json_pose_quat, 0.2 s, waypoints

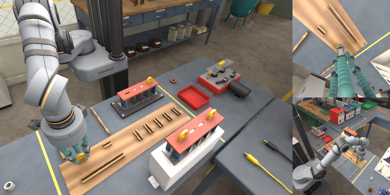R 300 526 52, -1 0 -100, 0 100 0, 30. Base. Camera 304 847 595, -46 -53 -71, -79 61 6
{"arm": {"position": [0.300, 0.526, 0.052], "rotation": [0.003, 0.002, -1.000, 0.001], "gripper": 0.030}, "base": [0.000, 0.000, 0.000]}

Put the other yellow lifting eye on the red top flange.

{"arm": {"position": [0.300, 0.526, 0.040], "rotation": [0.003, 0.006, -1.000, 0.001]}}
